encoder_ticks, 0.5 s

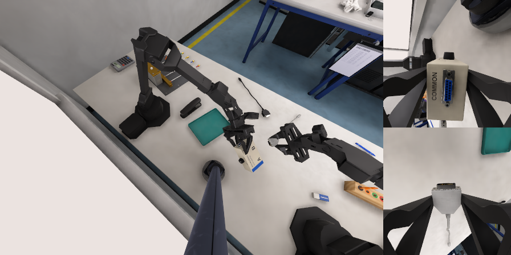R joints 57 -3 122 3 36 77, 267 -137 101, 21 37 -91, 32 85 42, 39. L joints 67 16 108 79 44 -11, 127 -40 127, -42 -75 -52, 14 51 -85, 45. Camera -113 38 646, 33 26 -91, 62 -78 0
2701,2013,3437,2078,2457,2927,39,2809,2231,3277,2943,2546,1922,45

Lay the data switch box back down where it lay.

2701,2013,3437,2078,2457,2927,35,2845,2288,3260,2921,2497,1985,66
